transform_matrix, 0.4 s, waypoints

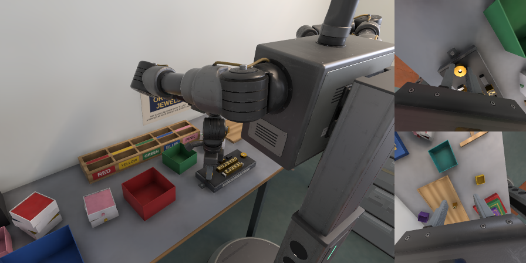R 396 -448 192, 0 0 -100, -100 8 0, 60. L 260 170 48, 0 0 -100, 75 -66 0, 26. Base. Camera -267 629 703, 67 -49 -55, -57 -82 4
right matrix: -0.080 -0.997 0.003 0.396 -0.997 0.080 -0.001 -0.448 0.001 -0.003 -1.000 0.192; gripper: 0.060
left matrix: 0.665 0.747 0.002 0.260 0.747 -0.665 0.001 0.170 0.002 0.001 -1.000 0.048; gripper: 0.026
base: 0.000 0.000 0.000

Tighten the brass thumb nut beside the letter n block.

left matrix: 1.000 -0.014 0.001 0.260 -0.014 -1.000 0.000 0.168 0.001 0.000 -1.000 0.048; gripper: 0.020
